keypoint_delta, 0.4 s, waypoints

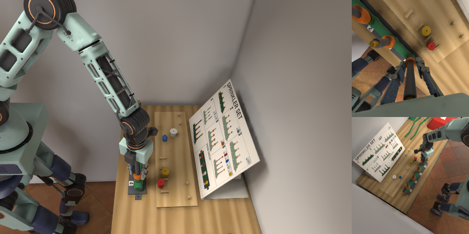R -78 821 492, 0 100 1, 91 0 -41, 34. Base. Camera 912, 6 72 69, 100 -8 0

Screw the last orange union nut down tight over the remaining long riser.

R500500501544500496456500500 B500500500
